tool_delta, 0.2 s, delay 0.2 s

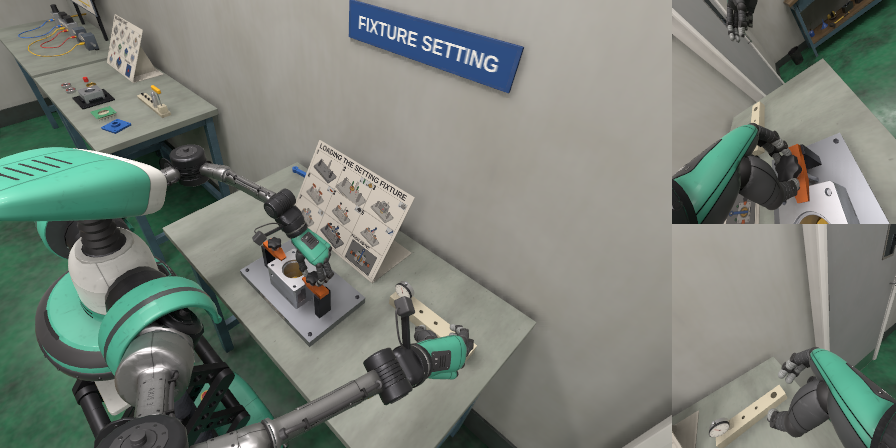R 202 675 413, 10 64 76, 99 -1 -12, 44, tips 15 17 124, 24 76 125, 7 77 125, -10 40 66, -21 39 59. L -60 812 662, 0 100 1, -82 -1 57, 30, tips 17 -24 124, 24 -70 125, 5 -69 125, -10 -42 56, -22 -42 51. Base. Camera 963, 0 68 73, 100 0 0

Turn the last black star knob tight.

R500500500500500500501t500500500i500500500m500500500r500500500l500500500 L501500500501500575485t498470489i498518495m500514495r500499500l501500500 B500500500
